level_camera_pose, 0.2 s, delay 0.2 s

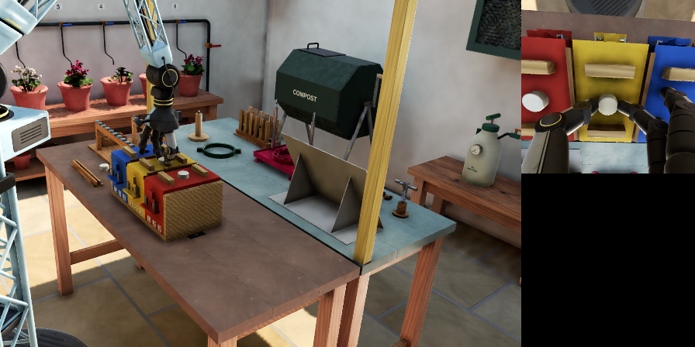R -282 640 1573, -1 100 1, -62 -2 78, 29, tips 0 -28 175, 30 96 176, 0 25 177, -30 95 176. Base. Camera 832, 3 40 92, 100 -7 0
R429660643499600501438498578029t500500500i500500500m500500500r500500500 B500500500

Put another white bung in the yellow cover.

R429660643499600502438498578029t500499500m500501501
